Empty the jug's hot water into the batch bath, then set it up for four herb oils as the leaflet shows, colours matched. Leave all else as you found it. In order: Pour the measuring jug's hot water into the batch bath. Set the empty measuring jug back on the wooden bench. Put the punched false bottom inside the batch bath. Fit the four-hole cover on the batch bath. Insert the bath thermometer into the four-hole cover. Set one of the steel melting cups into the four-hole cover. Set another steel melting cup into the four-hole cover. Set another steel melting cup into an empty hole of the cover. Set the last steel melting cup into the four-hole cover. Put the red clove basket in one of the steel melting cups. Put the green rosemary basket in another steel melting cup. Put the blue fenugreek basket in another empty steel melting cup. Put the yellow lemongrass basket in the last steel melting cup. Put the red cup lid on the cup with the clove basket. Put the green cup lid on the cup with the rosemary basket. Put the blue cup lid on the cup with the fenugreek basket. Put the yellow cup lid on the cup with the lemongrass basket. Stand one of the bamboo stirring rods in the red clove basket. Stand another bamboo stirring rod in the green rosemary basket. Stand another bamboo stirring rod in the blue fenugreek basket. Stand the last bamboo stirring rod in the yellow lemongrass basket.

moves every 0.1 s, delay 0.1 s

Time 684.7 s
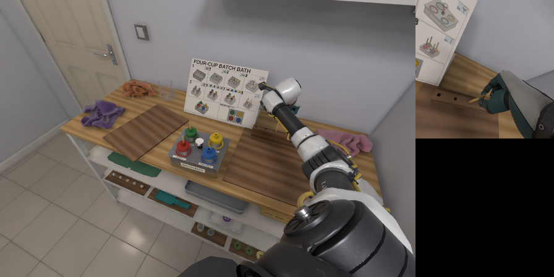C544 R586636421500600500561500579000t515537624i516558626m506544574r490540566l479539560e577595320 E463545

Rt500503499i501496499r500500499l500500499
Rt500505498i501494498m500500497r500500497l500500497
R499496499t501507498i501493498l501500497
R499482499t501508498i501493498m500500497r500500497
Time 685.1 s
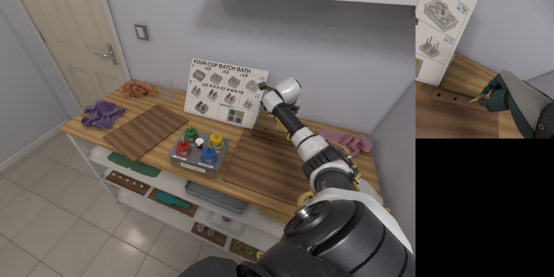C544 R586636421500600501561500579000t515538625i516556626m506544574r490540565l478539559e577595320 E463545

R499464498i501494498m500500497r500500497l501501497
R498446499500500500500i501493498m500500497
R496440497500499500500i501496499m500500497r500501498
R482446495500494500500m500500497r500501498l500501499
